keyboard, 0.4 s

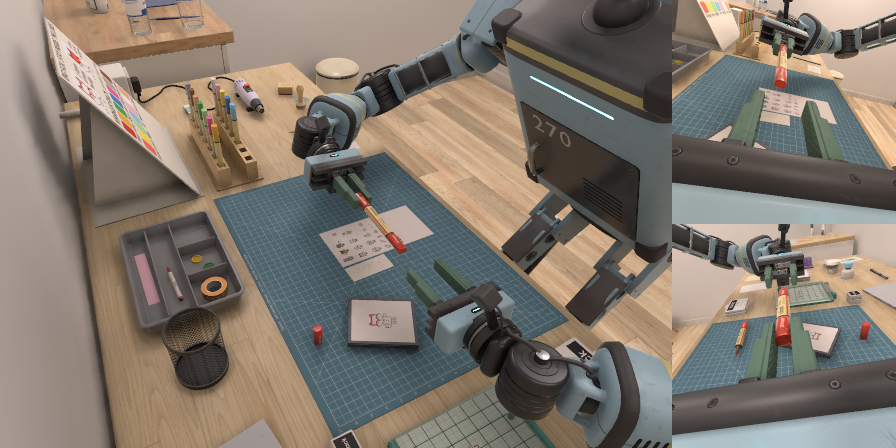R 47 508 661, 46 8 -88, -88 -8 -47, 15. L 144 515 487, -45 6 89, 89 -1 45, 40. Base. Camera 652, 1 65 76, 100 -1 0

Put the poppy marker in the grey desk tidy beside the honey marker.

R> a51 r23 w70 i9 q6 j27 x14 L> d28 f18 w21 k21 l11
